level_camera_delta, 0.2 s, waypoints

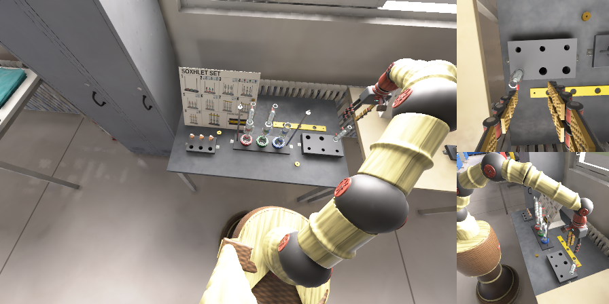R 628 738 533, -1 100 0, -99 -1 10, 50. Base. Camera 1737, 0 91 41, 100 0 0

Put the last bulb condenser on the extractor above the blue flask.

R550544500500499499500 B501500500
